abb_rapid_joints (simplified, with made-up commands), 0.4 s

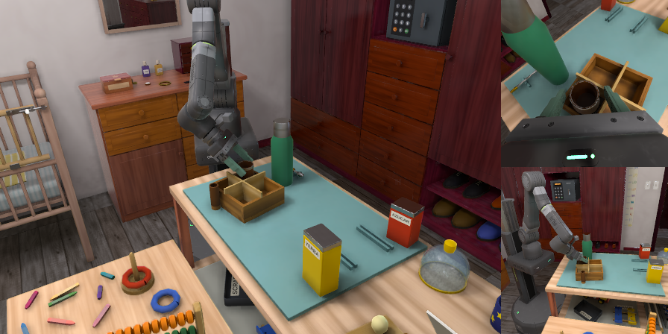R joints 12 36 95 58 55 -115, 524 26 890, 28 65 -70, 91 -41 -1, 74. Torso joints 405. Camera 1601 -97 1468, -87 11 -47, 15 99 -4
MoveAbsJ [11.8,35.8,94.9,57.8,55.1,-115.1], v10, fine, tool0;
g_MoveTo 73.7;
Set_torso [404.7];

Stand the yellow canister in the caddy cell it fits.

MoveAbsJ [14.3,30.7,94.1,54.2,59.0,-110.6], v150, fine, tool0;
